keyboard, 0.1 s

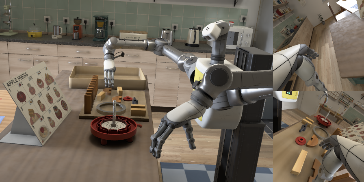R -120 534 1787, 10 99 -4, -2 -4 -100, 104, tips 8 -17 129, 25 119 131, 7 120 132, -11 120 128. L 130 413 772, 0 100 0, 92 0 38, 104, tips 9 10 133, 25 -112 135, 6 -113 135, -11 -113 131. Camera 625, 2 31 95, 100 -6 0

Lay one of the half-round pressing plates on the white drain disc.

R> a2 f4 w5
